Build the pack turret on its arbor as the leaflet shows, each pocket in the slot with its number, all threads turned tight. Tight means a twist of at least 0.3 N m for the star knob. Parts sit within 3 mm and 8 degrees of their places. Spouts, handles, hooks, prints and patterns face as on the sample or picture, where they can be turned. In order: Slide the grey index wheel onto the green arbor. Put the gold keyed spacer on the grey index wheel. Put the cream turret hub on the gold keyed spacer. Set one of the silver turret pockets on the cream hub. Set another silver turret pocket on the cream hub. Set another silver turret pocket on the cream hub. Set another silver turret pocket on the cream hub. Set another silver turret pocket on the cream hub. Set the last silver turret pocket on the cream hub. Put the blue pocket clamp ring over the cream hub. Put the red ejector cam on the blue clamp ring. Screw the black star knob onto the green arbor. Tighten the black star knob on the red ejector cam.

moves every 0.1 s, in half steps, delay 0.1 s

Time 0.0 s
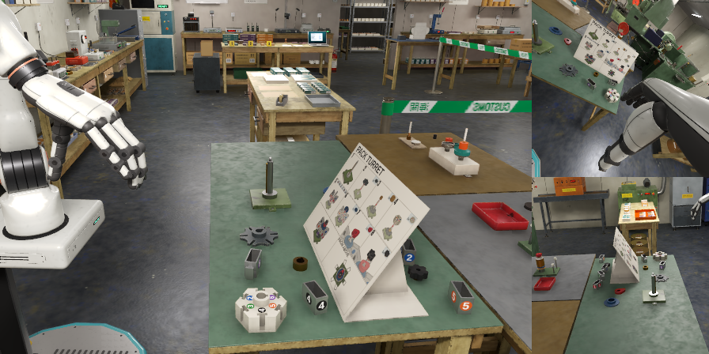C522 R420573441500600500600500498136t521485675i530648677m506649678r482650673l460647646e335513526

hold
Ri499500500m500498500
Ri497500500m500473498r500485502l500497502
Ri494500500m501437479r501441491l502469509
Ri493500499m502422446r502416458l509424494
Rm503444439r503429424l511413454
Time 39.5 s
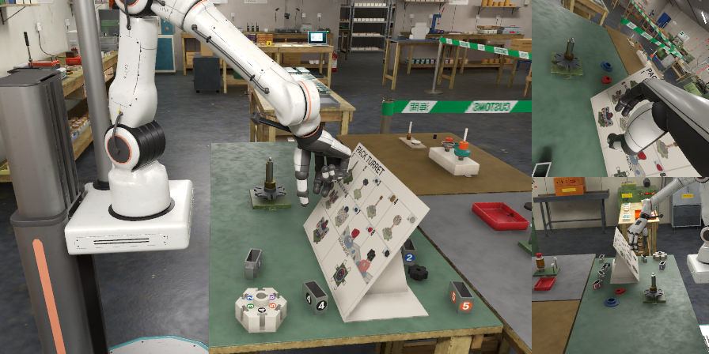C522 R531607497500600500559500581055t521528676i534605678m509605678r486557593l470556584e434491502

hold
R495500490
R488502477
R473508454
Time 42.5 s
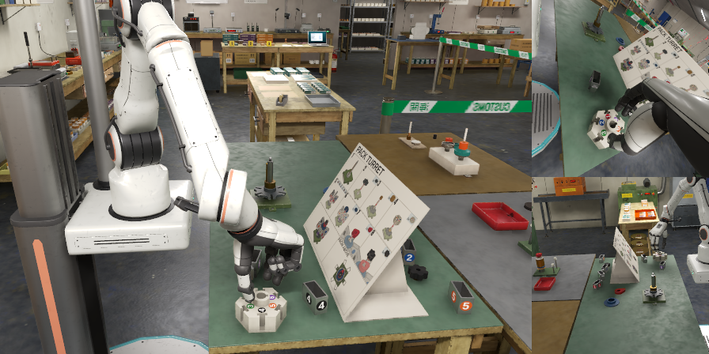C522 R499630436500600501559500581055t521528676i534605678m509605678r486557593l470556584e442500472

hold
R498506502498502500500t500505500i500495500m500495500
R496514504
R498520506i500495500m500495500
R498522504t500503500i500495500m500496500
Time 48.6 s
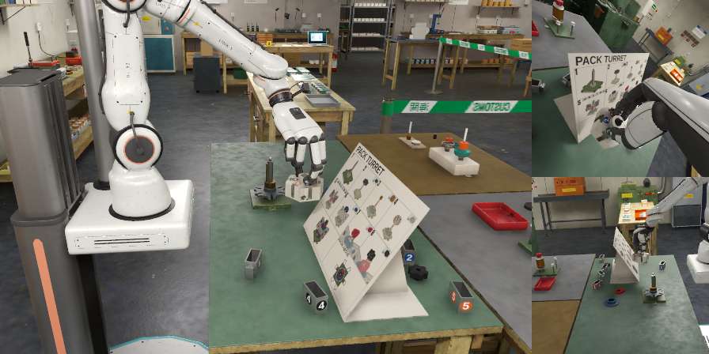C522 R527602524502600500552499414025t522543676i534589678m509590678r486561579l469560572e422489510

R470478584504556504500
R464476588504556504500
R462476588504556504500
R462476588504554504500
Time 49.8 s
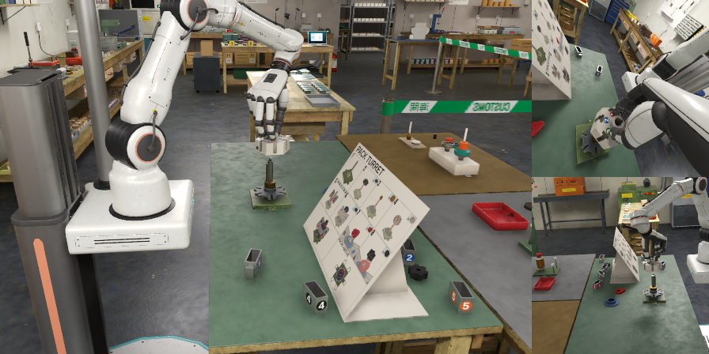C522 R506592581502600498447499415025t522543677i534589678m509590678r485561579l469560572e449501540

R498510500
R498502498
hold
hold
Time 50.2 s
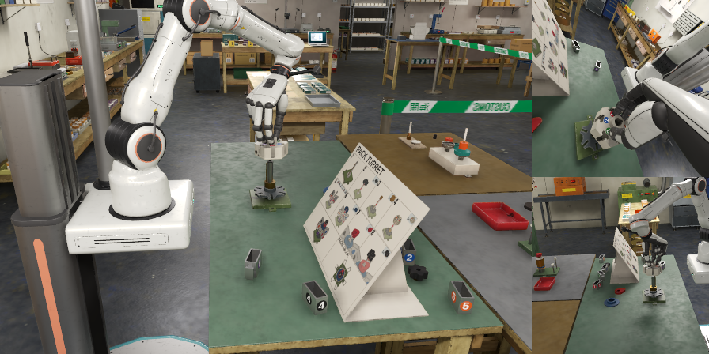C522 R505596582501600500446500416025t522543677i534589678m509590678r485561579l469560572e450501541

hold
hold
hold
hold
Ri497484494m499486494
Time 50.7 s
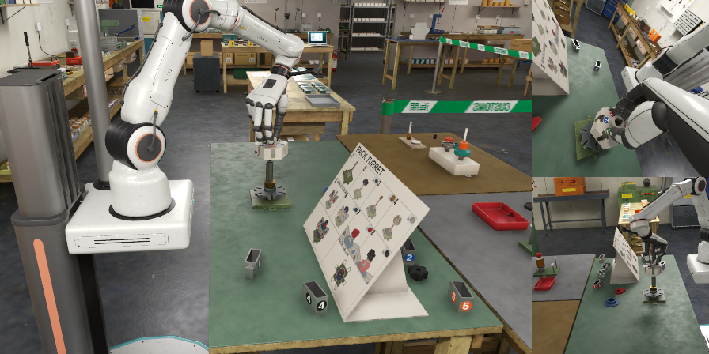C522 R505596582501600500446501416025t522543677i534589678m509590678r485561579l469560572e450501541

hold
R496494494
hold
hold
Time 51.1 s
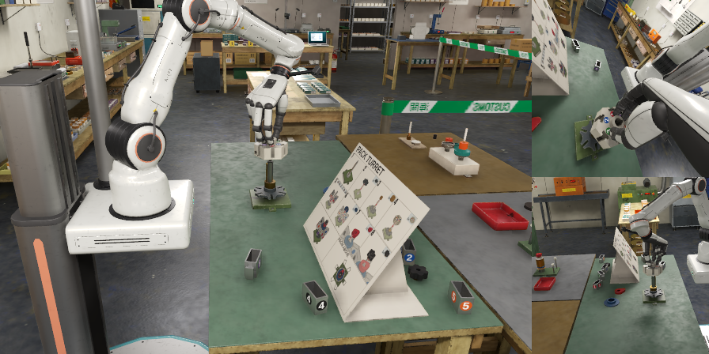C522 R505596582501600500446501416025t522543677i534589678m509590678r485561579l469560572e450501541

hold
R498514496498500502500
R498532494498498504500
R498532496
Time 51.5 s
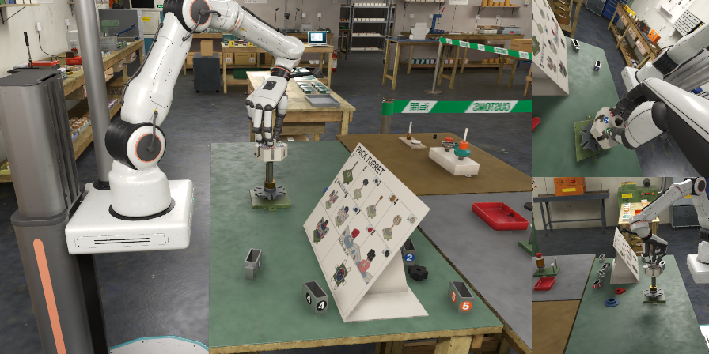C522 R505599581499600499446499416025t522543677i534589678m509590678r485561579l469560572e450502541

R498516496
R496510496
R498514496
R498524498
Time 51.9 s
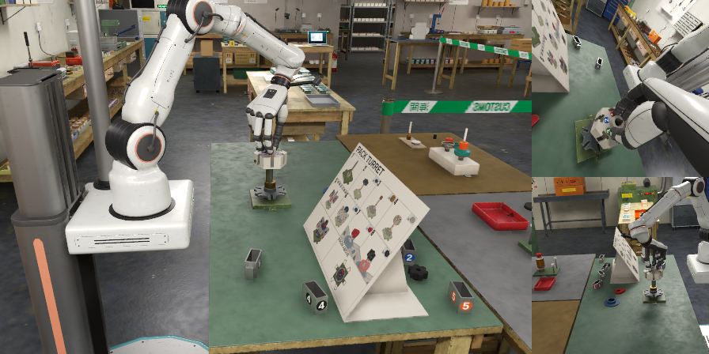C522 R505604581499600499446499416025t522542677i534589678m509590678r485561579l469560572e452503542

R498532498
R496542498
R496546498
R498536496
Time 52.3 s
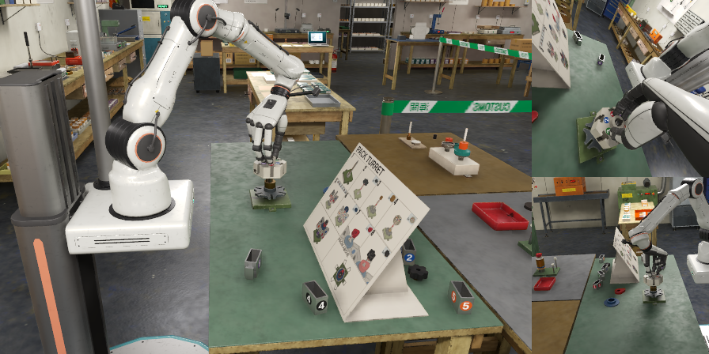C522 R505614581499600499446498416025t522542677i534589678m509590678r485561579l469560572e454505544

R498520496
R498510496
R498504498
R498498498
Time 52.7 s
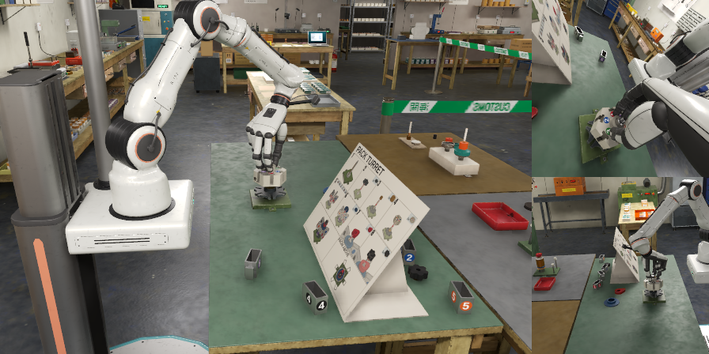C522 R505619581499600499446499416025t522542677i534589678m509590678r485561579l469560572e455506546

hold
R498496496500500502500
hold
hold
R496498498t502522494i497488496m500490496
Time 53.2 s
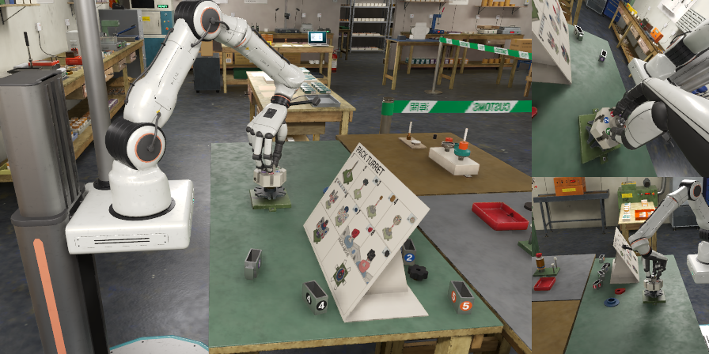C522 R505619581498600499446499416025t522542677i534589678m508590678r485561579l469560572e456507546

Rt500507499i499496499m500496499
Rt500499500i500501500m500501500
R498496498t500499500
R498488498t500499500i500502500m500502500
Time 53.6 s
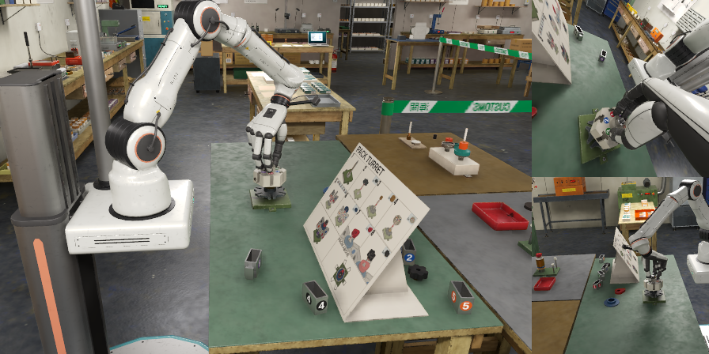C522 R505619581498600499446499416029t522540677i534590678m509591679r485561579l469560572e456507546

R500474498t500499500i500502500m500502500
R504450498500496500500t500496500i500506500m500505500r500499502l500499502
R514438497500492500500t500490500i500511500m500510500
R546452499500480500500i500511500m500510500r500497508l501497507
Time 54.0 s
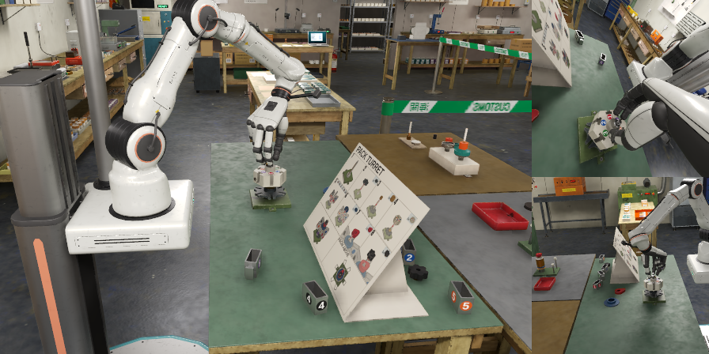C522 R506612581498600499448498414036t522537677i534595678m509595678r486560580l468559573e454505545

R580476502500468500500r500498506l502496506
R600496503498460498500l501498507
R606508501498452498500t499499500r500500503l501499505
R602514499500446498500r500500503l500501504
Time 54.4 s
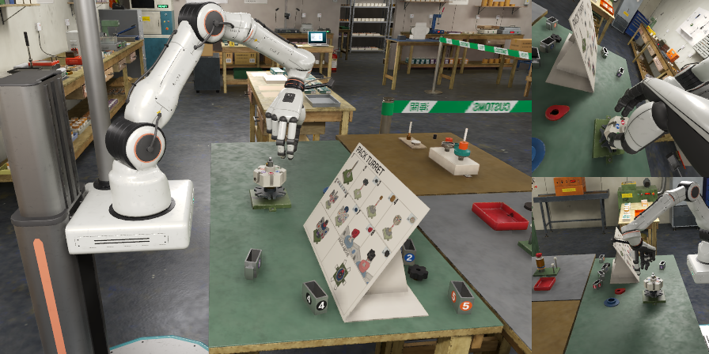C522 R523607582498600499471498404053t522530677i534604678m509604678r486558587l469555580e458508547

R601516495502444496500r500500503l501500503
R597516489502442496500r500500503
R597516483500440496500r500500503
R592514476500440496500
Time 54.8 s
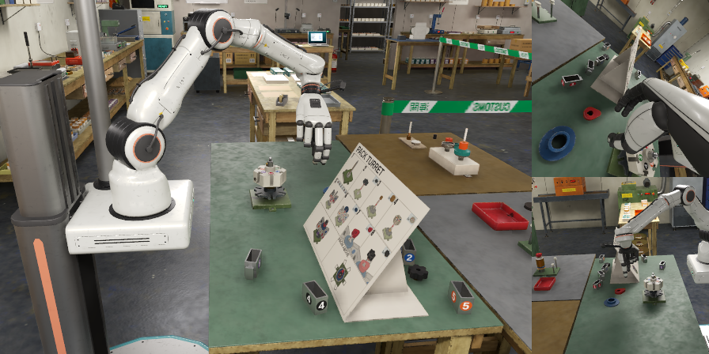C522 R545611580497600498514499401053t521529677i534604678m509604679r486558591l470555584e464513549

R590514468502440496500r500499502
R589514462502442496500
R587516456502442496500
R586516448502444496500
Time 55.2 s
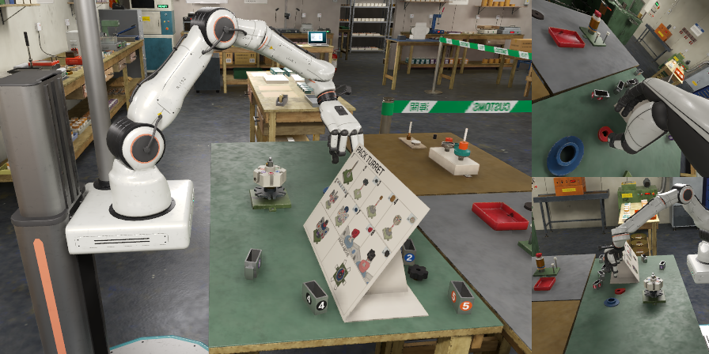C522 R565615574498600498555500417053t521529677i534604678m509604678r486557594l470555584e466512544

R584516442502446494500
R586520440504450494500
R584528440504456496500
R568540451502466496500
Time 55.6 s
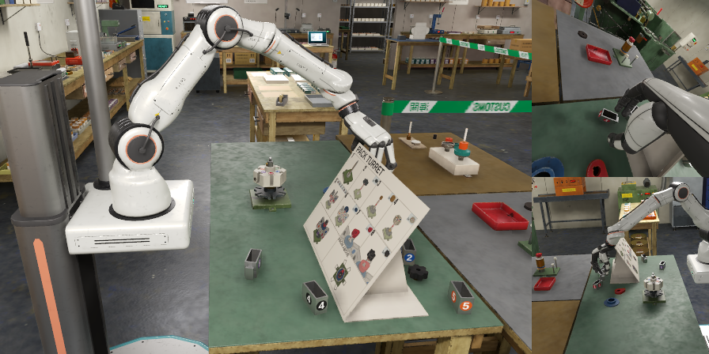C522 R584619562498600499583501444053t521529677i534604678m509604678r486557594l470555584e470510535

R547548465500476496500
R521548481500488496500
R505542492
R498530498
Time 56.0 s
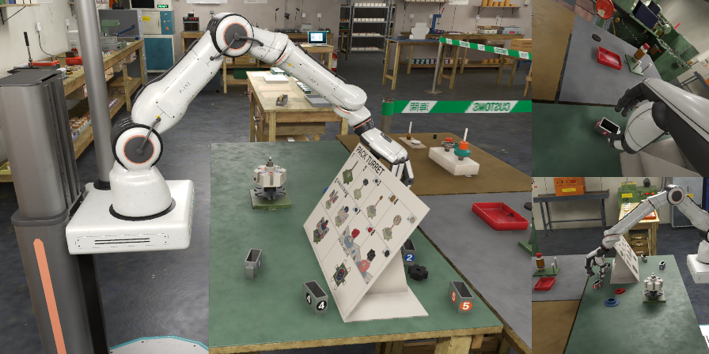C522 R593629556498600499591501458053t521529677i534604678m509604679r486557594l470555584e477515532

R498516498
hold
hold
hold
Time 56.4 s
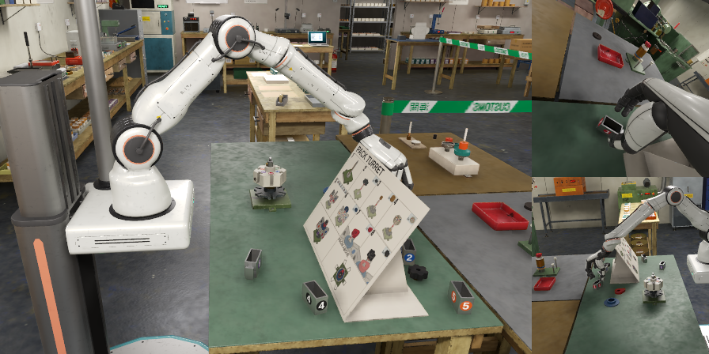C522 R593633556500600499591500457053t521529677i534604678m509604679r486557594l470555584e478516532

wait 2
R500508500t500507500i500495500m500494500
R500520500502500500500
R500530500i500495500m500494500
R500532498t500504500i500495500m500496500
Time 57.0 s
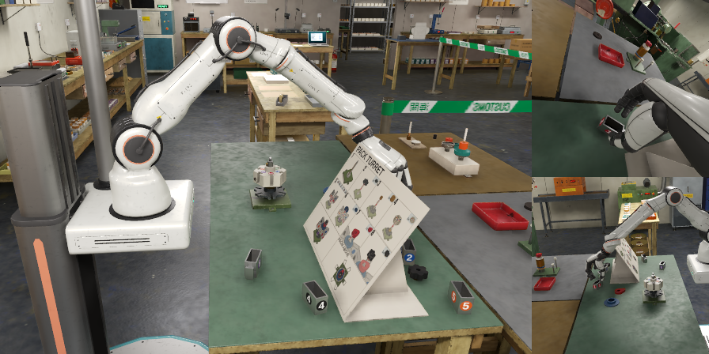C522 R593635556499600500591500458044t521534677i534600678m509599679r486557594l470555584e479517532

R500528498t501507498i499496499m500496498r500500499l500500499
R498522498t500502500i500498500m500498500r500501500l500500501
R498514498i500499500m500499500
R498508498r500500501
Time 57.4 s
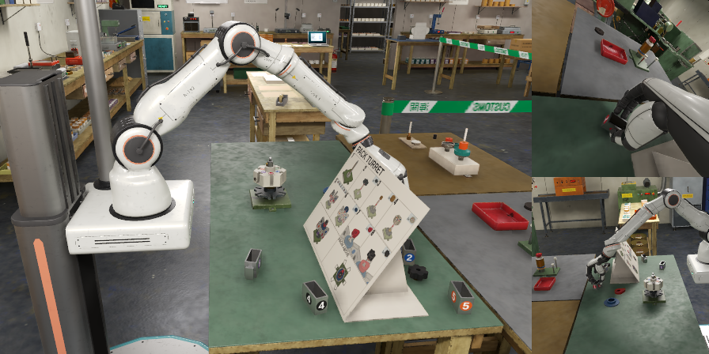C522 R594641556499600500591501457034t522540676i533595678m509595677r486557593l470555584e481520533

Rt500499500
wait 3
Rt500504500i500498500m500497500
R498500500t500506500i500495500m500495500
Rm500495500
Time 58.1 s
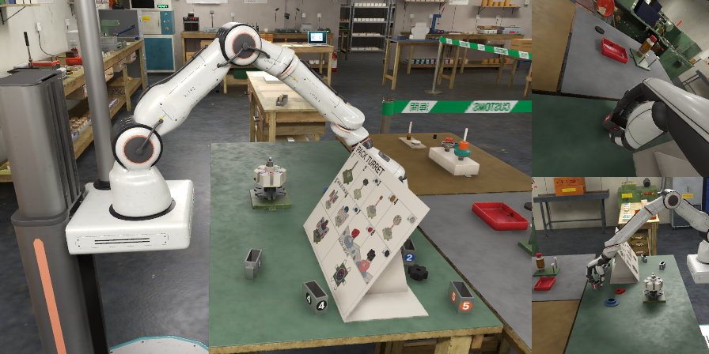C522 R594643556500600500591501458034t521538677i534595678m509594678r486557594l470555585e482520533

Rt500505500i500495500m500495500
R498498498t500500499i500498500m500500499
Rt501514496i499494498m500494497r500500498l501500498
Rt502528490i498488496m500487494r500500496l501500496
R498496498t504539485i497483494m499482492r500500496
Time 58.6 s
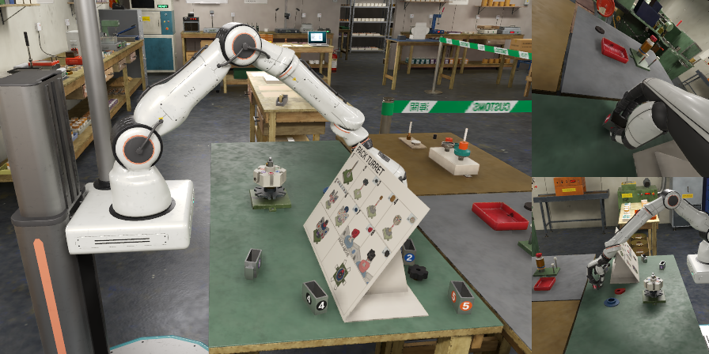C522 R594643556499600500591501457026t522543676i534590678m509590678r486557594l470555585e482520533

R498484498t504537486r500500496l501501496
R496470500500502498500i498482494r500500496l501501496
R483450507500514498500t504535487i498482494r500500496
R469438516500530500500r500501496l500501497
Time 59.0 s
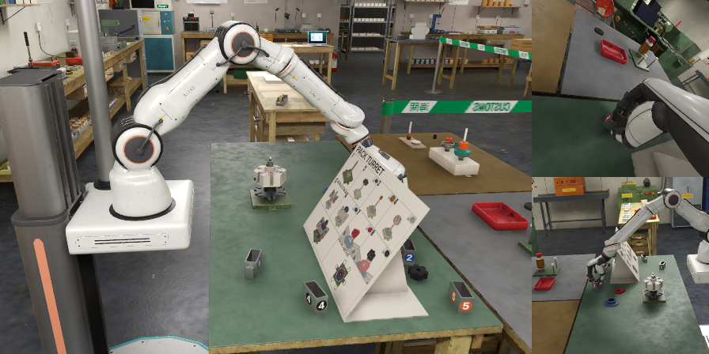C522 R594640556500600500590500457023t522545676i533590678m508590677r486557588l470556580e480519533

R450440531500544502500r500501496l500501497
R433454539500554502500
R427468541498560502500r500501496l500501497
R427474535498564502500
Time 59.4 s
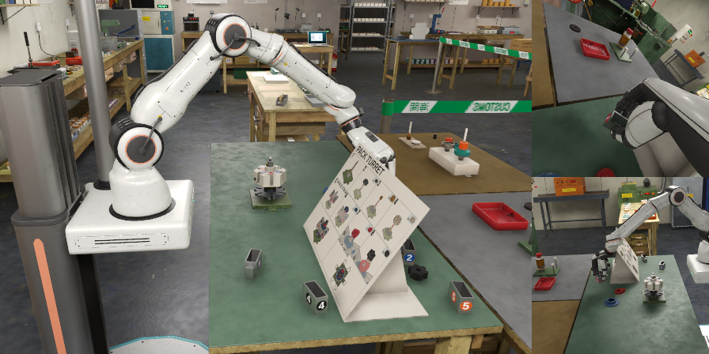C522 R584628562501600501573500432023t522545676i534590678m508590677r486558584l470557576e474515538

R426478525500566502500
R425478515500566504500r499502498l500501498
R425476509500568504500
R428478503500566504500
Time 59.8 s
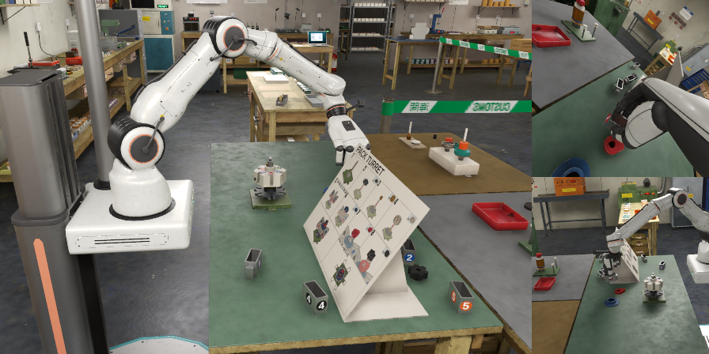C522 R568623568502600500531500405023t522545676i534590678m508590677r486559581l469558573e473517545

R428480497500566504500r500502499
R426480495500568504500
R426478493502570504500
R429478489502568504500
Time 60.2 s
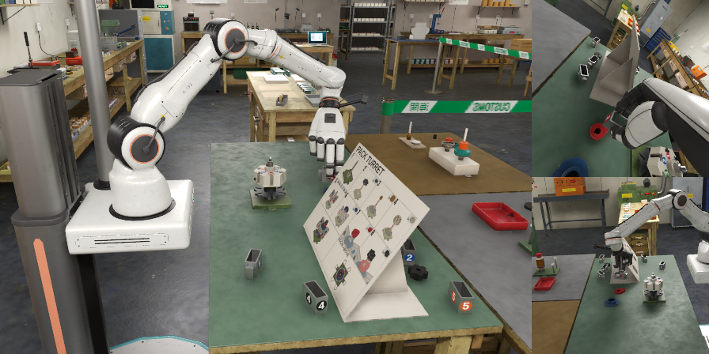C522 R553618568502600499481500402023t522545676i534590678m508590677r486561579l469559572e473518546

R427476487500568504500
R425478485500568504500
R423478483502568502500
R419478480502566502500
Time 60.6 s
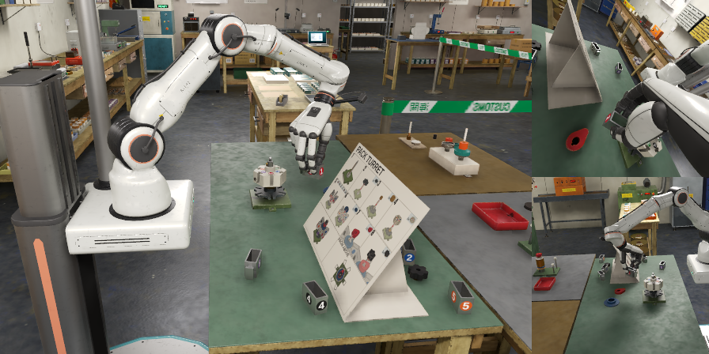C522 R537614566502600499435501424023t522545676i534590678m508590677r486561579l469559572e471515542

R415476480502564504500
R413478482502562504500
R413484482502556504500
R417492482502546504500
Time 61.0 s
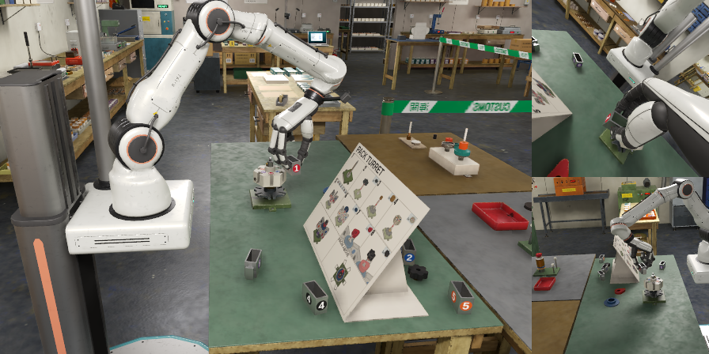C522 R519609563502600499407502463023t522545676i534590678m508590677r486561579l469559572e463505533

R443506486500530504500
R468520492500516504500
R488522495
R496512496
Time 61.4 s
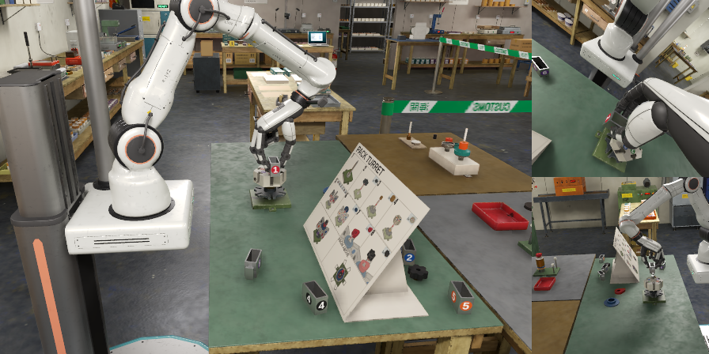C522 R507611560501600499401501487023t522545676i534590678m508590677r486561579l469559572e457500528

R498504498502500500500
hold
hold
hold
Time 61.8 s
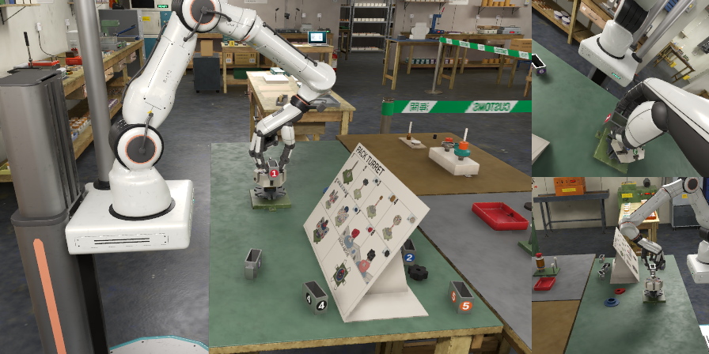C522 R507613560500600499401500487023t522545676i534590678m508590677r486561579l469559572e457500528

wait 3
R500500496
R502504496500500502500
R502506496500500504500
R502508496
R498508498
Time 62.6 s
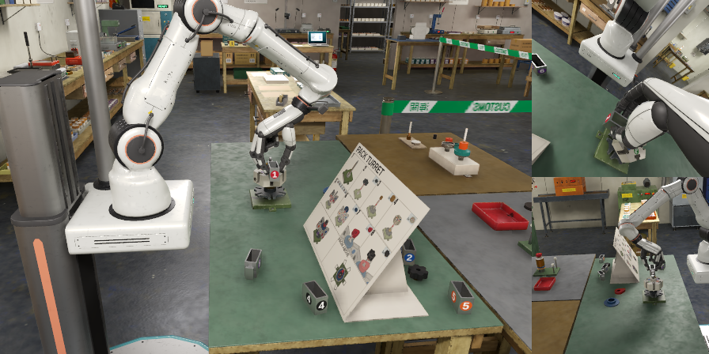C522 R507614560499600499401499487023t522545676i534590678m508590677r486561579l469559572e459501529

R494506498
R494504498
R498502498
R500504500
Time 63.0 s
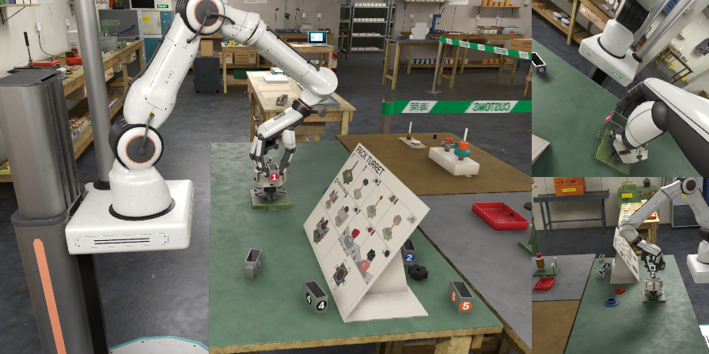C522 R507616560498600499401498487023t522545676i534590678m508590677r486561579l469559572e460502529

R500506500
R498508498
R498508498
R498508498
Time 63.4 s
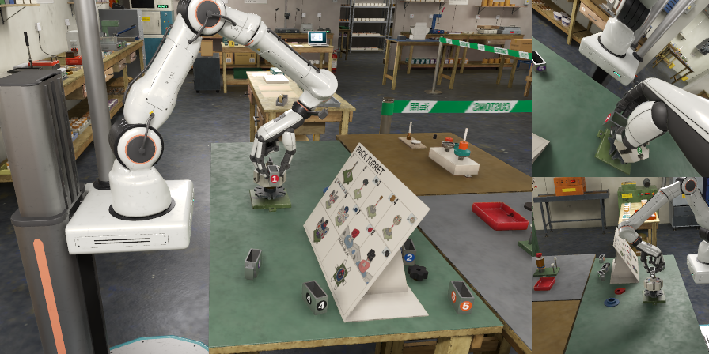C522 R507618560498600499401498487023t522545676i534590678m508590677r486561579l469559572e460502529

R498508498
R498508498
R498508498
R498508498
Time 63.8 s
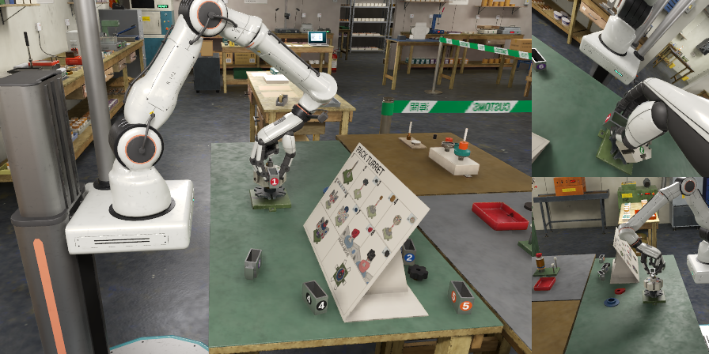C522 R507620560499600499401498487023t522545676i534590678m508590677r486561579l469559572e461503530

R498510498t503535487i497481493m500483493
R498510498
R498508498
R498506498
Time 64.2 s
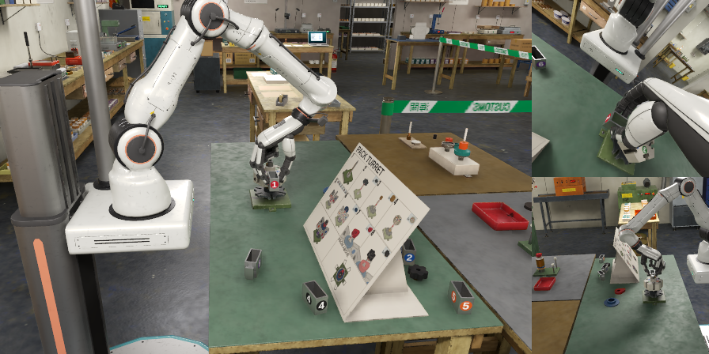C522 R507623560498600499401498487023t521545676i533589678m509590677r486561579l469559572e462504530

R498506498
R498504498
R498502498
R498502498
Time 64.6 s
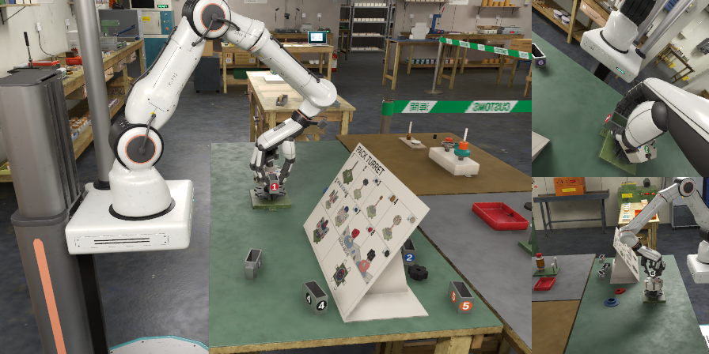C522 R507624560499600499401498487023t521545676i533589677m509590677r486561579l469559572e463504531

hold
hold
hold
Rt501518495i499491497m499491497
R498498498t499500500i500499500m500499500
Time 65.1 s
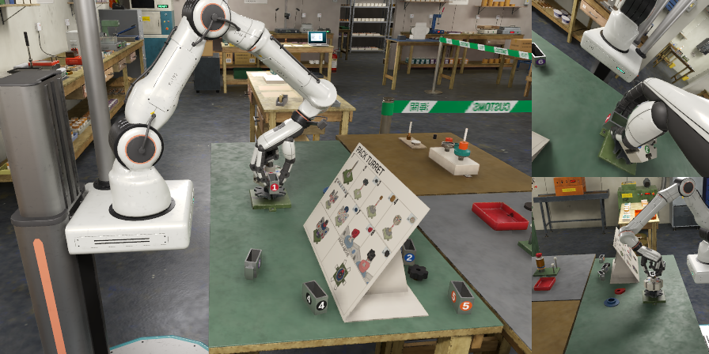C522 R507625560499600500401499487023t521545676i533589678m509590677r486561579l469559572e463504531

Rt500499500i500501500m500501500
R500496498t500499500i500502500m500502500
R500490498t500499500i500502500m500502500
R500476496500498500500t500498500i500503500m500503500
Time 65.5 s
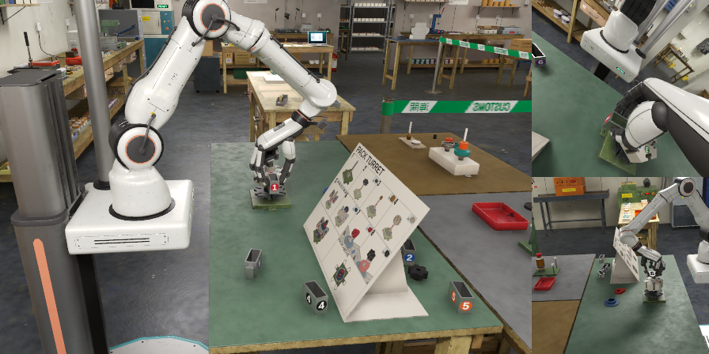C522 R507624560499600499401498487027t521542676i534591678m509591678r486561579l469559572e463504531

R502450494500496500500t500491500i500508500m500508500r500498505l501498505
R511430487500492498500t500489500i500511500m500510500l500498505
R536428468500480498500i500508500r500497510l501498508
R559434452500468496500r500499506l501499506
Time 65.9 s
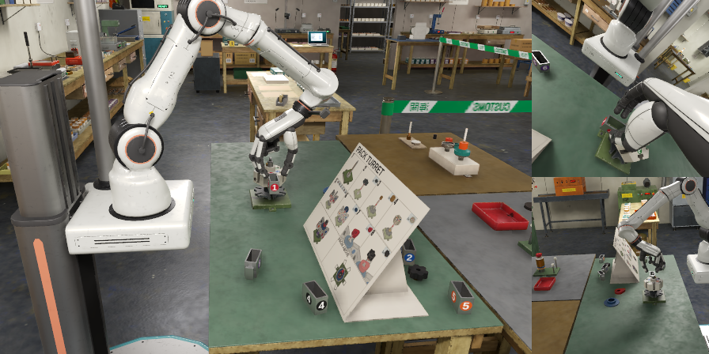C522 R508615559499600500401499484043t521535677i534599678m509599678r486559583l469557576e460502529

R572444443500460496500r499500505l500500504
R574448439500454496500r500500503l500500502
R572450439498452494500r500500503l500500502
R570452441499450492500
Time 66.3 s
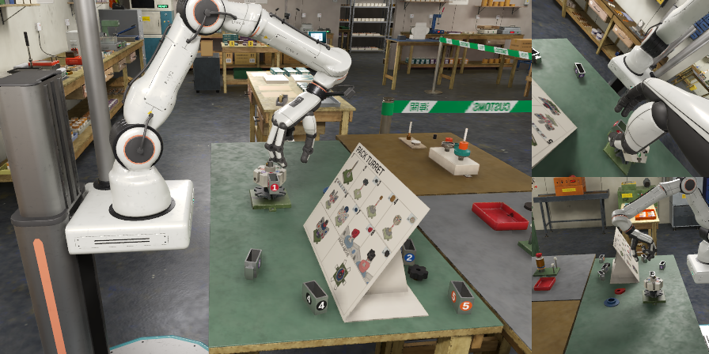C522 R523602548501600502410502456050t521531676i534603678m509603678r486558590l469557582e461502526

R568452441500446494500r500499502l501500502
R566452442502446494500l501499501
R564454444502446494500l501499501
R562454442502444494500
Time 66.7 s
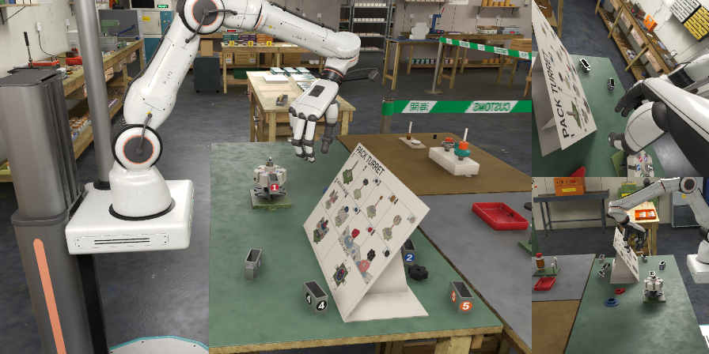C522 R538591536504600506434507425051t521531676i534603678m509603678r486557593l470556584e460501524

R562452444504442494500
R562454446504442494500
R564456446504442494500
R566460444506442496500
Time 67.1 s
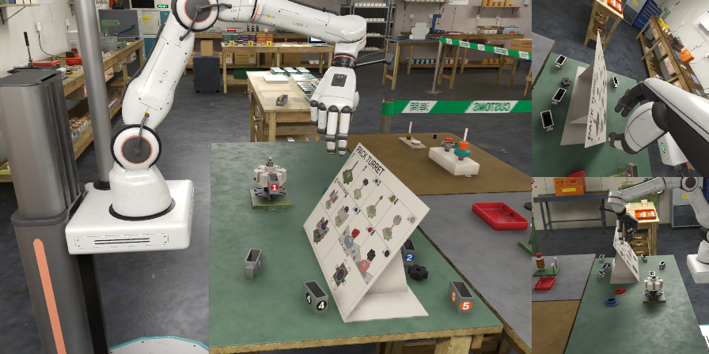C522 R551583526502599511466512407051t521530677i534603678m509603678r486557593l470555584e457499520

R570464445506442496500
R572470447506440496500
R572476447506442496500
R572482447506444498500
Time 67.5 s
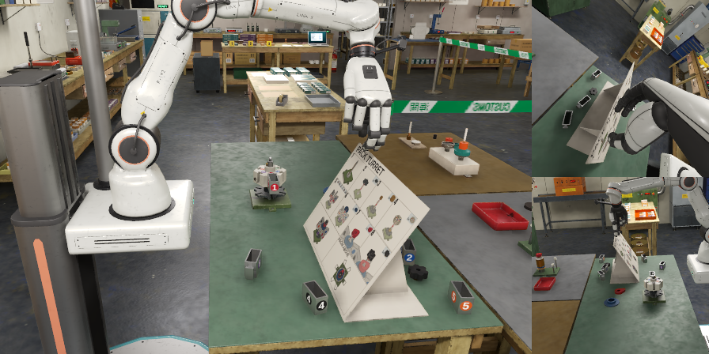C522 R567574513495598517515518403051t521530677i534603678m509603678r486557593l470555584e458499515

R574502447506442498500
R572526451506442498500
R557552460506446498500
R546572469506446498500
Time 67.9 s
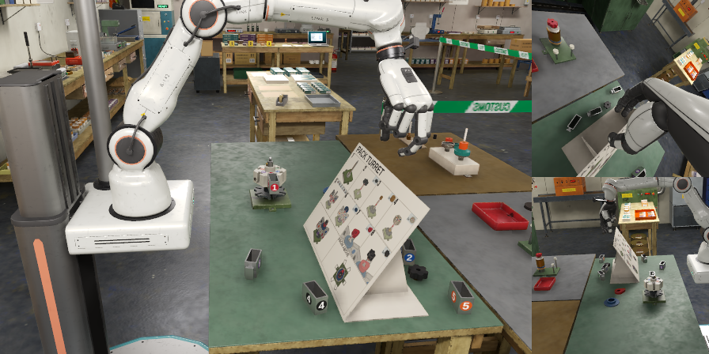C522 R583575503485597518554524419051t521530677i534603678m509603678r486557593l470555584e466503510

R534584478504448500500
R527592484504448500500
R521600487504450500500
R517604489504452500500
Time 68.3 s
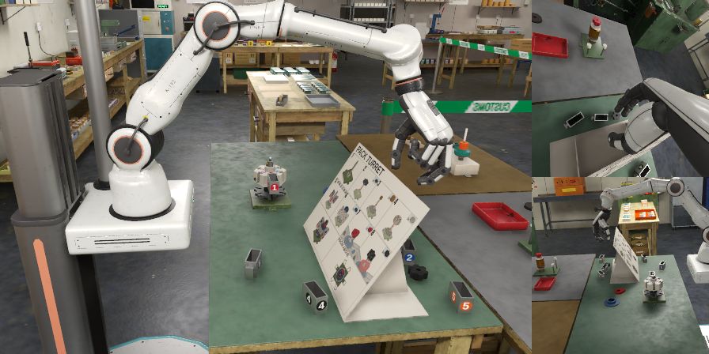C522 R591593497475596514581529449051t521530677i534603678m509603678r486557593l470555584e474508506

R517608491504454502500
R517608491502458502500
R513606493502466500500
R506592494502478498500
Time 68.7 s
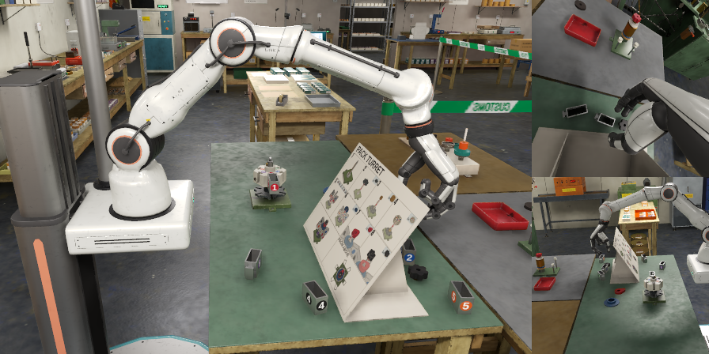C522 R594616495467594505592533481051t521530677i534603678m509603678r486557593l470555584e484517502

R502568498502488498500
R500546500
R498526500
R496514500
